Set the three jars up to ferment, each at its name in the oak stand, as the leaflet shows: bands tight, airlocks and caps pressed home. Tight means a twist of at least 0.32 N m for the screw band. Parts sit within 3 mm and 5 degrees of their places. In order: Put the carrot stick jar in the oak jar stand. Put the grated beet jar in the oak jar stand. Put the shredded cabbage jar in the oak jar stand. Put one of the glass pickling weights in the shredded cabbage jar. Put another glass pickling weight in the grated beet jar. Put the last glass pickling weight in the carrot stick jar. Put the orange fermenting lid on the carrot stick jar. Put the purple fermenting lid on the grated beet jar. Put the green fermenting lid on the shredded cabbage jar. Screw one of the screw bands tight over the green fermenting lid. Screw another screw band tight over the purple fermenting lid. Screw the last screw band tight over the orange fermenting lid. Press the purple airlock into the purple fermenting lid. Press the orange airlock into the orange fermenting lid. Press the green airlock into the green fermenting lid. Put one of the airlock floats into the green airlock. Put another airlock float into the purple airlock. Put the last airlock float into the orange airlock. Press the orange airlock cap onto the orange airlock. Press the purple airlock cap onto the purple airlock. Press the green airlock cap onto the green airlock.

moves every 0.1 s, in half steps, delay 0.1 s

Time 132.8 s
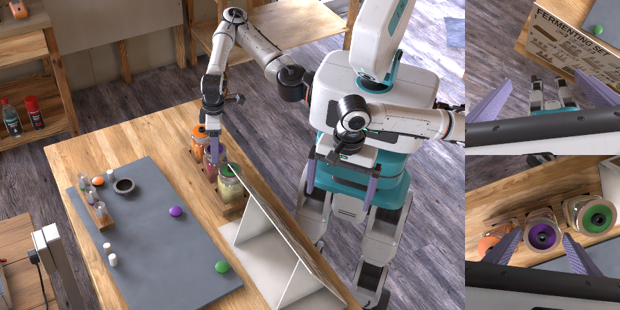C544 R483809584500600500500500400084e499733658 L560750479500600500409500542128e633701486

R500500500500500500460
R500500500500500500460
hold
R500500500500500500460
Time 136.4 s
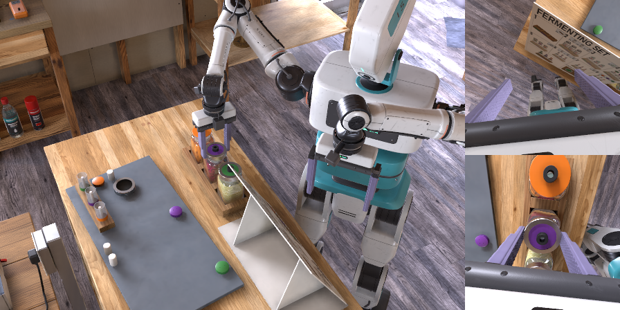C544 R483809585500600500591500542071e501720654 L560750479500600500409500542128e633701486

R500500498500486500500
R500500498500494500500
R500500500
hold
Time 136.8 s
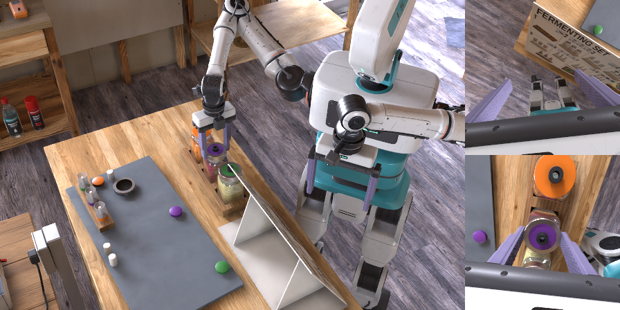C544 R483809584500600500587500549079e500721654 L560750479500600500409500542128e633701486

hold
R500498500
R500490500
R500478500
R500462500
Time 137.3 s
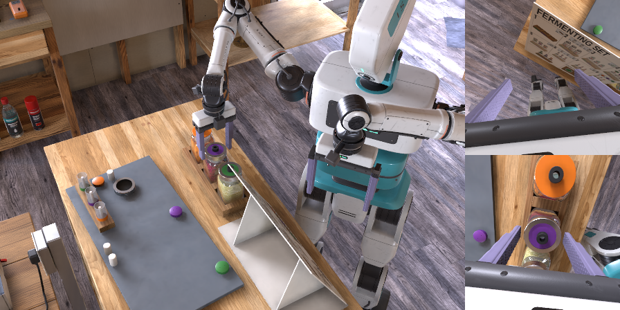C544 R483809584500600500587500549086e501721654 L560750479500600500409500542128e633701486

R498450500500496500500
R486452497500476500500
R470462496500454500500
R450482491500442498500
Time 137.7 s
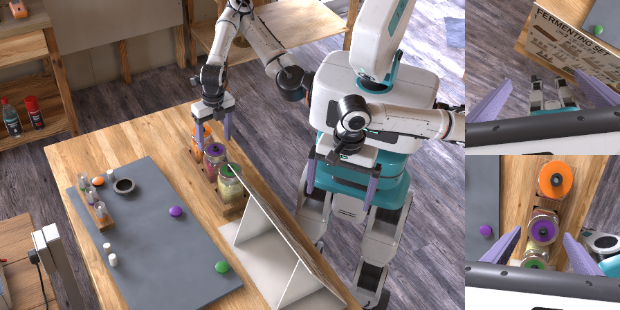C544 R482799584499600500583500556086e502721656 L560750479500600500409500542128e633701486

R433500488500438498506e459526484
R421512487500434500500e455530479
R417520487500432502500
R419530487500432502500
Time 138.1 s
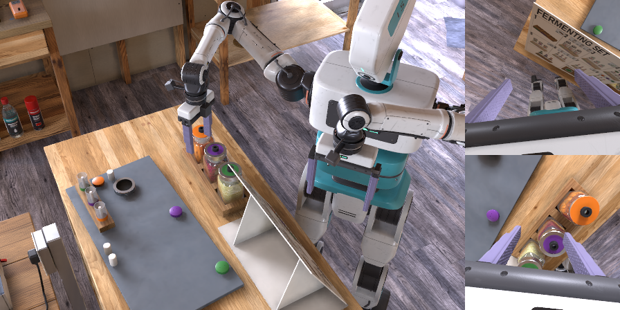C544 R468797582501600500549500587086e495726652 L560750479500600500409500542128e633700486

R421538487500432502500
R421544487500430502500
R421546487500430502500
R421544487500430504500
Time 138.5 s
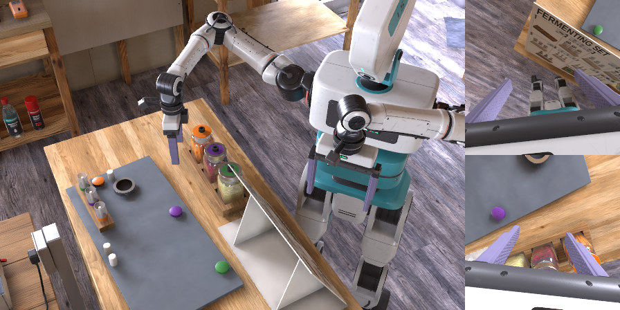C544 R450805579501600500499500600092e485731645 L560750479500600500409500542128e633701486

R423544487500430504500
R423544487500430502500
R421544487500432502500
R421544487500432502500
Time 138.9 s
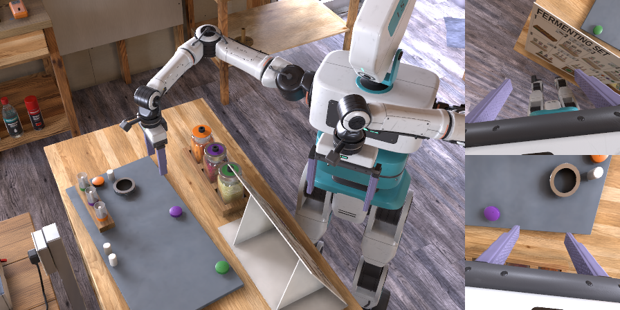C544 R434815576501600500448500585092e477738636 L560750479500600500409500542128e633701486

R421544487498430502500
R421544487498430504500
R423542487500434504500
R436536490500446504500
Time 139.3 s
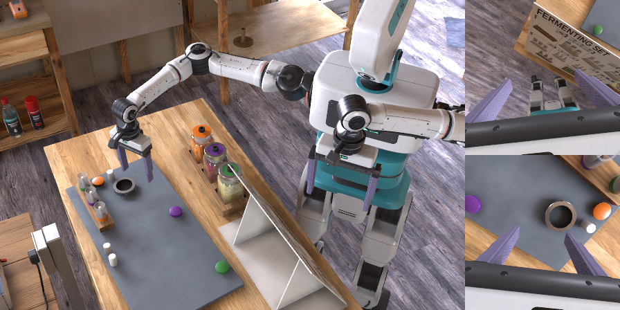C544 R416825574501600500412501548092e470748624 L560750479500600500409500542128e633701486

R454526491500460504500
R474512496500478504500
hold
hold
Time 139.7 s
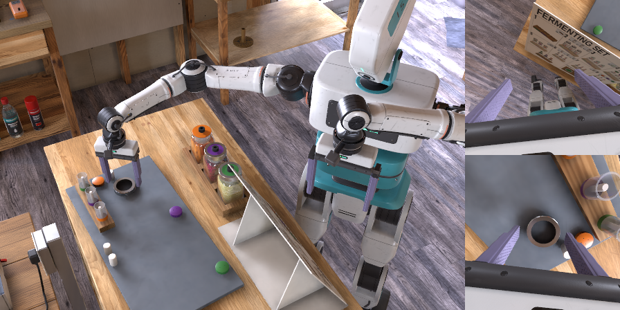C544 R407830572501600500402501519092e468755615 L560750479500600500409500542128e633701486

hold
R498514500502500500496
R498528500
R500532500500500500500
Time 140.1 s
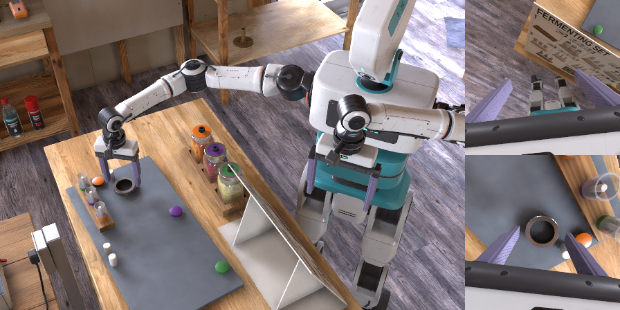C544 R406831572500600500402500518092e468755614 L560750479500600500409500542128e633701486

R502526500500500500506
R500514500
hold
R500500500
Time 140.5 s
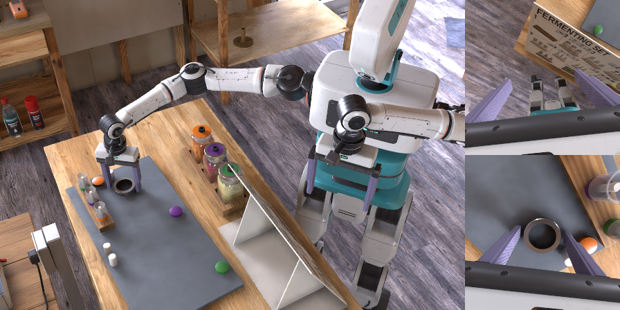C544 R406837572500600500402500518088e467756613 L560750479500600500409500542128e633701486

R500500500500500500460
R500500500500500500460
R500500500498500500460
R500500500498500500490
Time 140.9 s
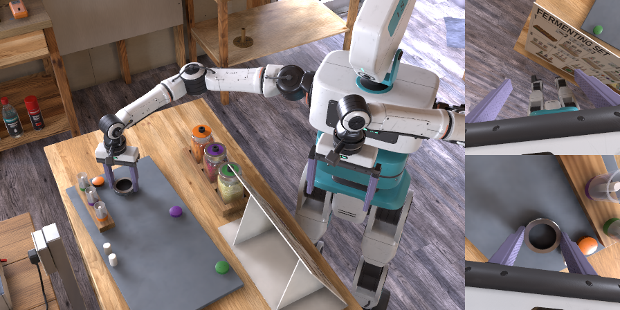C544 R406837572500600500402500518071e467757613 L560750479500600500409500542128e633701486

R500498500500500500490
R500490498500500500490
R500480498
R500474500
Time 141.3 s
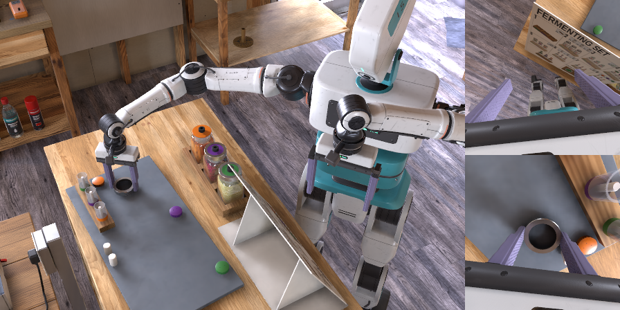C544 R406836572500600500402500518071e467756614 L560750479500600500409500542128e633701486

R500476502
R500486502
hold
hold
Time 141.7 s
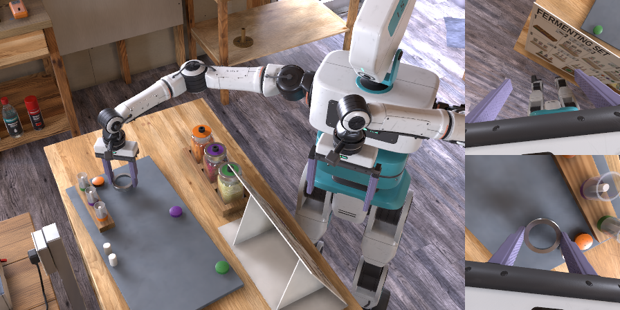C544 R406831572500600500402500518071e468755615 L560750479500600500409500542128e633701486

R512490507500486500500
R529478514500470500500
R547466525500454500500
R558458534500440500500
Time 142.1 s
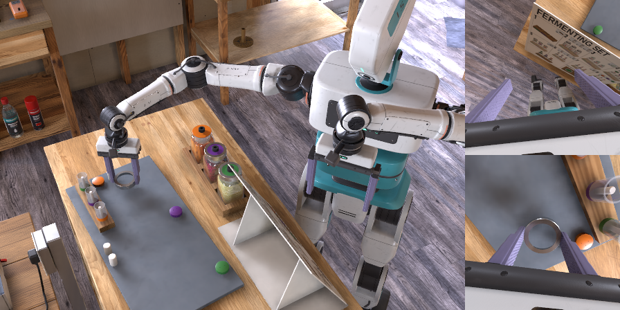C544 R409829573500600500400500507071e469752619 L560750479500600500409500542128e633701486

R564454536500434498500e530448566
R566454536500432498500e534458562
R564454534500432498500e537462556
R564454536500434496500e539460550
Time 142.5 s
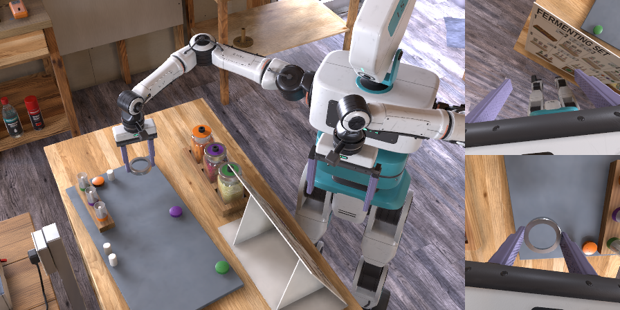C544 R422819581499600500408499460071e476741634 L560750479500600500409500542128e633701486

R564454536502434496500e543462549
R564454536500432498500e547468549
R564454534500432498500
R564454534500432498500
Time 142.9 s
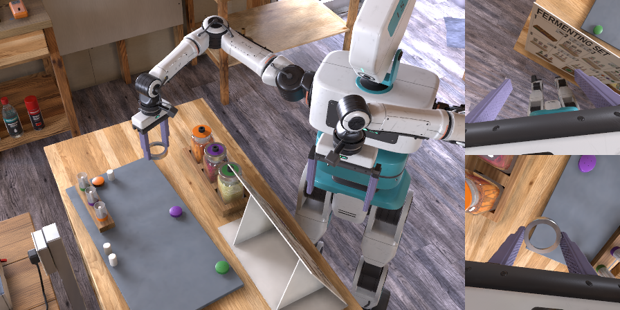C544 R436809589499600500439499420071e485732645 L560750479500600500409500542128e633701486

R562454536500432498500
R564458536500434498500
R568470536500434498500
R570484538502432498500e562502542
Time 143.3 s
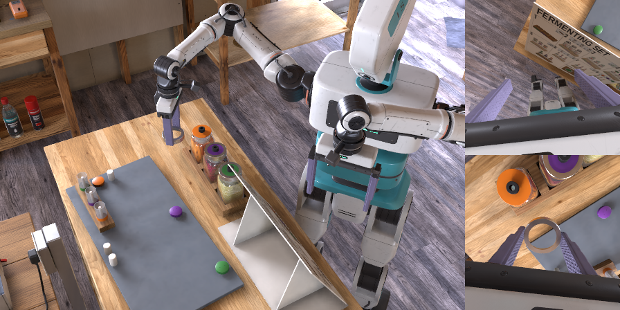C544 R450800596499600500486499401071e498727655 L560750479500600500409500542128e633701486

R572498540502432500500e568510542
R570506540500436498500
R558508534500448498500
R541508522500464498500e539522520
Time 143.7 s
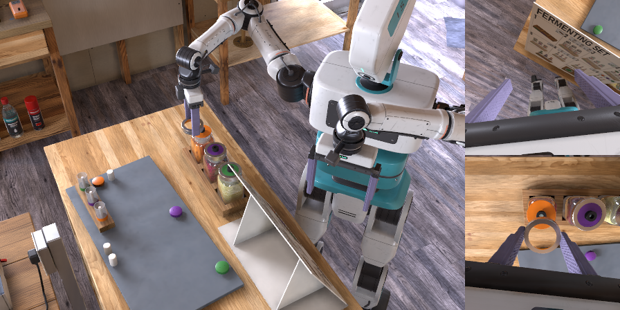C544 R466798605499600500536500407071e513729664 L560750479500600500409500542128e633701486

R521504511500480498500e517520511
Re502510502
hold
hold
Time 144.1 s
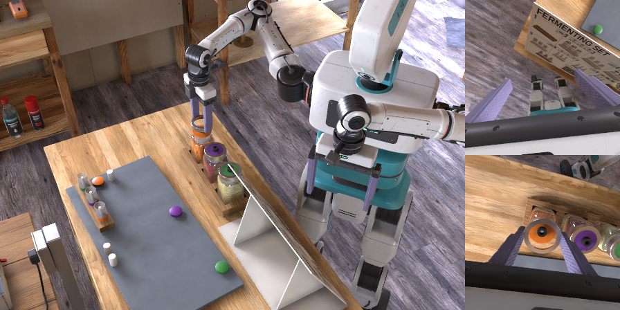C544 R472799608500600500552500415071e519732667 L560750479500600500409500542128e633701486

hold
hold
R498512500
R496522500
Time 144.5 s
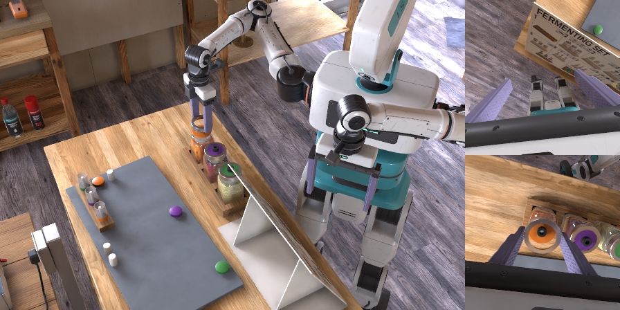C544 R471800608500600500552500415071e518732667 L560750479500600500409500542128e633701486

R498524500
R498520500
R500518500
R500516500
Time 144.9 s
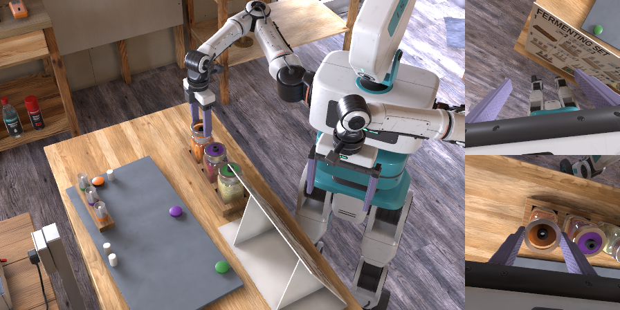C544 R471805608500600500552499415071e518733667 L560750479500600500409500542128e633701486

R500508500
R500502500
hold
hold
R500506500502508500500
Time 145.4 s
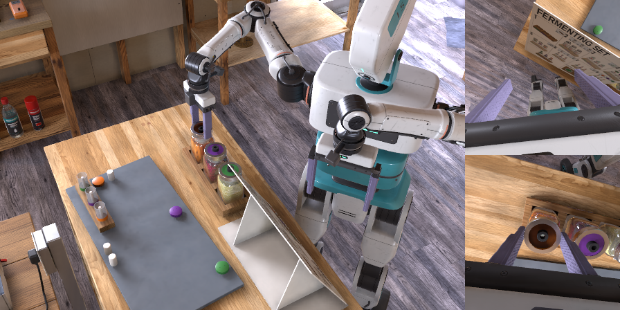C544 R471806608500600500552500415071e518733667 L560750479500600500409500542128e633701486

R500512500502522500500
R500510500500554500500
R500504500498586500500e502492498
R500504500500602500500
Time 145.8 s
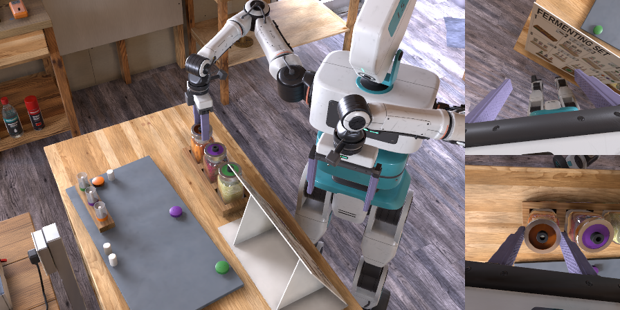C544 R471807608500600500525500403071e517731666 L560750479500600500409500542128e633701486

R500504500500606500500e502488498
R500504502500608500500
R500504502500608500500
R500504502500608500500e502484496
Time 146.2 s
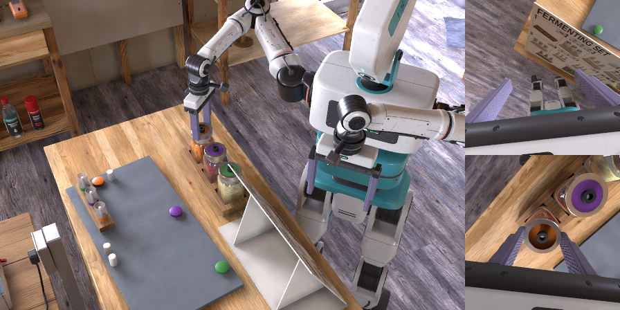C544 R471808608500600500448500414071e517728666 L560750479500600500409500542128e633701486

R500504502500610500500
R500504502500610500500
R500504502500608500500e502482496
R500504502500608500500
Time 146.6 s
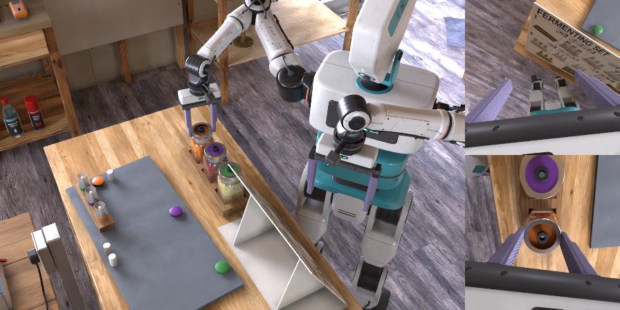C544 R471808608500600500402500479071e518724664 L560750479500600500409500542128e633701486

R500504502500608500500
R500504502500608500500e502480492
R500504502500608500500
R500504502500608500500
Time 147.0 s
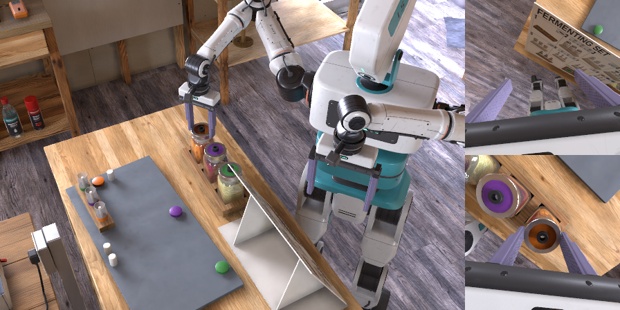C544 R471808608500600500418500557070e518720663 L560750479500600500409500542128e633701486

R502504502500608500500e501478490
R502504502500610500500
R502504502500610500500
R502504500500608498500e497474484
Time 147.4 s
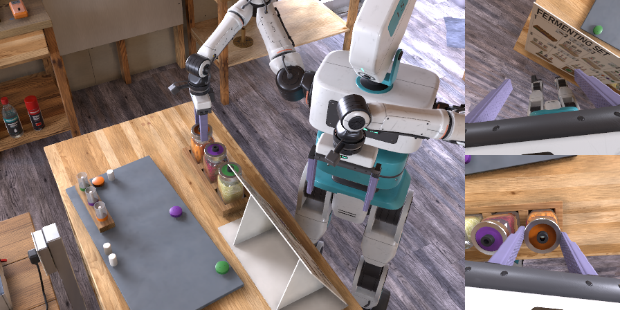C544 R471808608499600499485500599070e518715661 L560750479500600500409500542128e633700486

R502504500500608498500
R502504500500608498500e495474482
R502504500500608500500
R502504500500608500500
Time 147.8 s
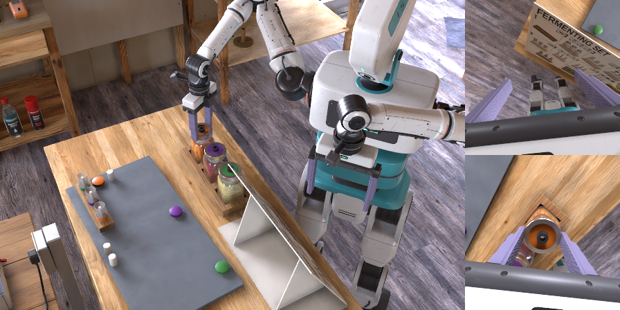C544 R471808608500600500562500579070e518709657 L560750479500600500409500542128e633701486

R500504500500608498500e493470476
R500504500500608498500e495476480
R500504500500606500500e497486488
R500504500500590500500e496494496
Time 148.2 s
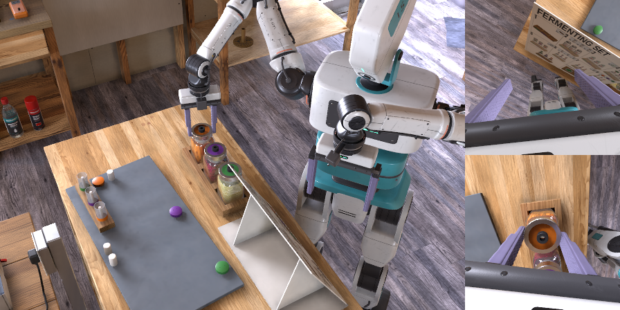C544 R471808608500600500600500509070e518702652 L560750479500600500409500542128e633701486

R500504500500568500514e498498498
R500504500500540500500
hold
hold
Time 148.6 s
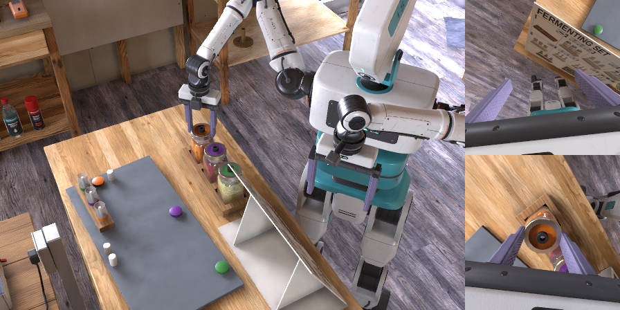C544 R471809608500600500595500468070e517701651 L560750479500600500409500542128e633701486

hold
hold
R500500500500496500500
R500500500500474500500
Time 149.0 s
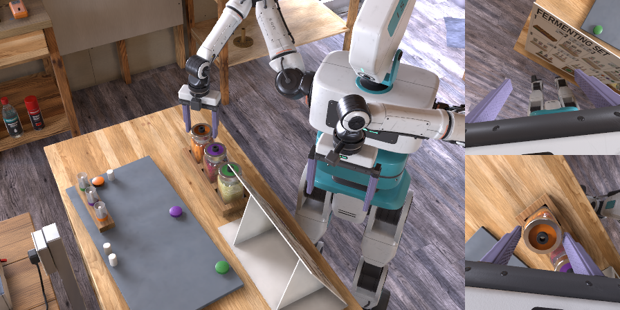C544 R471809608500600500595500468084e517701651 L560750479500600500409500542128e633701486

R500500500500446500500
R500500500500420500500e503528524
R500500502500402500500
R500500500500394500500
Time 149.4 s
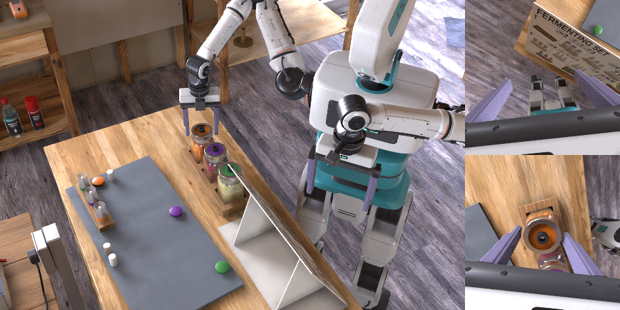C544 R471809608500600500599500514084e518705654 L560750479500600500409500542128e633701486

R500500500500392500500e501532520
R500500500500392500500
R498498500500392500500
R500500500500392500500e501528516
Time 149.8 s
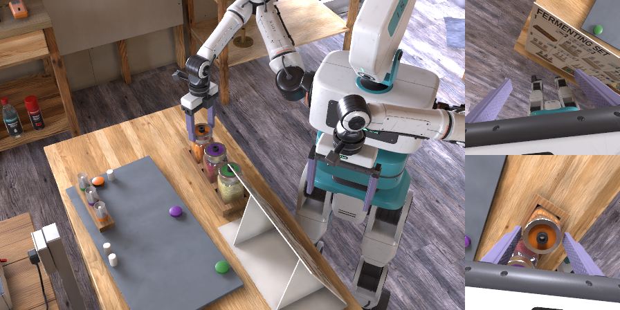C544 R471809608500600500557500582084e518711659 L560750479500600500409500542128e633701486

R500500500500392500500
R500500500500394500500
R500500500500394500500e499526512
R500500500500392500500
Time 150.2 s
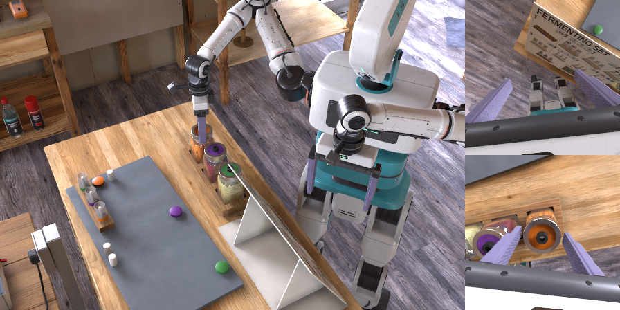C544 R471809608500600500479500598084e518717662 L560750479500600500409500542128e633701486

R500500500500392500500
R500500500500392500500e499524510
R500500500500392500500
R500500500500392500500
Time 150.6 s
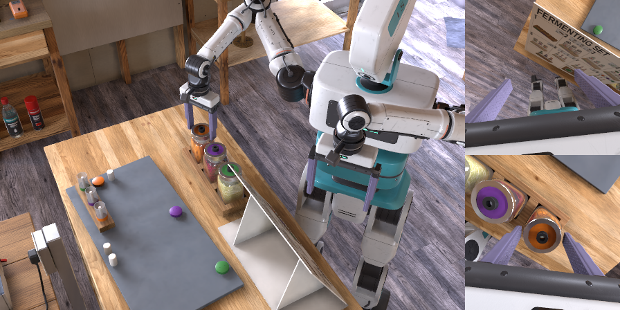C544 R471809608500600500414500551084e518722664 L560750479500600500409500542128e633701486

R500500500500392500500e498522506
R500500500500394500500
R500500500500394500500
R500500500500392500500e498518504
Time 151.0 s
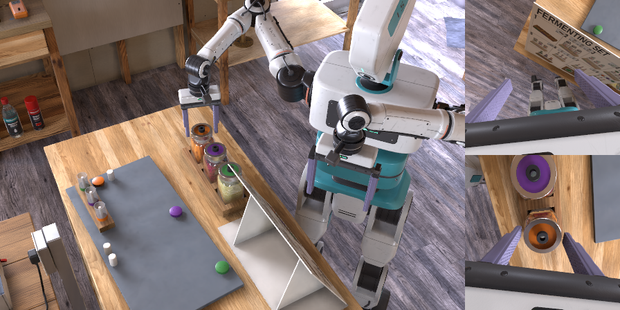C544 R471809608500600500404500472084e518727665 L560750479500600500409500542128e633701486

R500500500500394500500
R500500500500412500500
R500500500500434500500
R500500500500462500500
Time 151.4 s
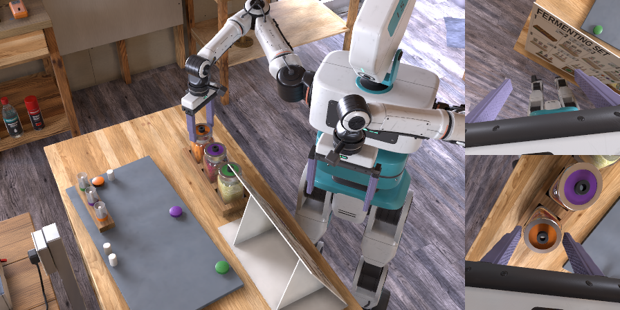C544 R471809608500600500446500416084e518730666 L560750479500600500409500542128e633701486

hold
hold
hold
R500500500502500500460
R500500500502500500460
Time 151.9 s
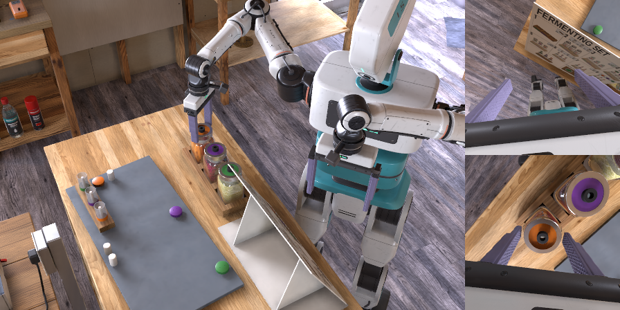C544 R471809608500600500456500410084e518730666 L560750479500600500409500542128e633701486

R500500500500500500460
R500500500500500500460
R500500500500500500490
R500500500500500500490
R500500500500514500490e502506504
